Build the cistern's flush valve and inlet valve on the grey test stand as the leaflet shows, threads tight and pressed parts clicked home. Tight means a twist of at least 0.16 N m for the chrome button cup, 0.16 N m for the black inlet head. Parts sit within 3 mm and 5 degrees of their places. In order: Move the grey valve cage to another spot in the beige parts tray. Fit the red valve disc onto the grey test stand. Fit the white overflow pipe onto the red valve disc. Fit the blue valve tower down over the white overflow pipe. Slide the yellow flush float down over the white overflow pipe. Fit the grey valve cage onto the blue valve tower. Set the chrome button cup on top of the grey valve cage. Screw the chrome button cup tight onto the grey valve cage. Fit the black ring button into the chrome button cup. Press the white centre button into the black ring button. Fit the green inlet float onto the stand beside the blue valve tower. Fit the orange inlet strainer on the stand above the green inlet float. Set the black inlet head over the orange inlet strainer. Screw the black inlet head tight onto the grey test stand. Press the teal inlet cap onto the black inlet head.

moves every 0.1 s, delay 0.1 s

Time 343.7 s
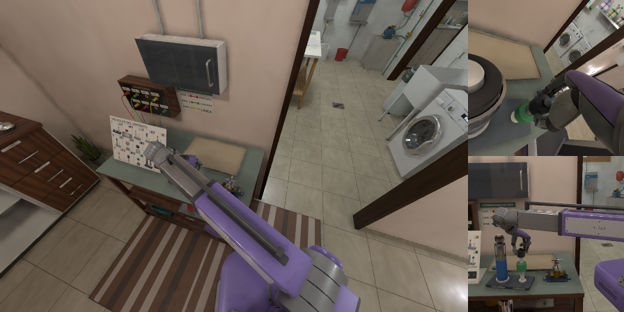C549 R447666370500600499580500559045t515517622i524577623m506577623r492531577l482532569e447617335 E504549

R500500501501443500500
R501500501501443500500l500501501
R501500500501444501500
R500500500501444501500
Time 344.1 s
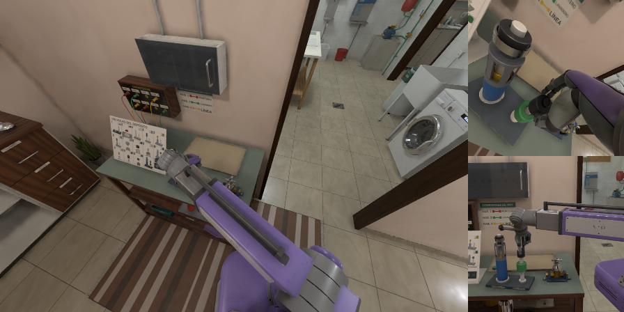C549 R446666370502600499514501599045t515517622i524577623m506577623r492532578l482532570e465617326 E504549

R500500500501443501500
R500500500500444502500
R500500500500444502500
R500500501500444502500
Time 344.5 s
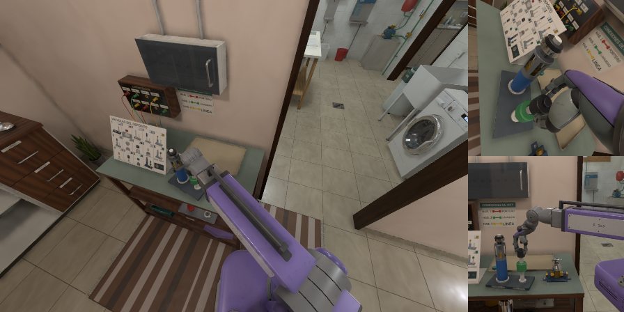C549 R446666370502600500439501579045t515517622i524577623m506577623r492532578l482533570e481617331 E504549

R500500501500443502500
R500500500500443502500
R500500500500451502500t500503500i500496500m500498500
R500500500499466501500t500505500i500494500m500496500
